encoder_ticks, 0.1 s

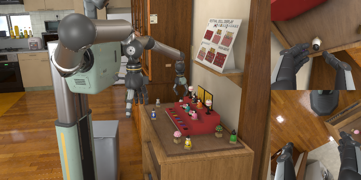R joints 121 48 -95 144 -84 27 97, 337 -185 369, 0 0 -100, 0 100 0, 126, tips 0 -75 145, 23 74 147, 0 74 147, -23 74 147. L joints 87 83 -121 56 -56 13 72, 343 788 109, 4 10 -99, -100 -6 -4, 37, tips 0 28 145, 23 -26 147, 0 -26 147, -23 -26 146. Torso joints 781. Base. Camera 674 -1021 727, -35 88 -30, 93 36 -4
3427,2595,967,3690,1098,2355,3151,126,0,-75,145,23,74,147,0,74,147,-23,74,147,3040,2995,671,2683,1408,2199,2870,37,0,28,145,23,-26,147,0,-26,147,-23,-26,146,781,0,0,2048

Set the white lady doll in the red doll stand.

3428,2595,968,3691,1098,2355,3152,126,0,-75,145,23,74,147,0,74,147,-23,74,147,3032,2990,670,2679,1417,2200,2877,36,0,28,145,23,-26,147,0,-27,147,-23,-26,146,781,0,0,2048
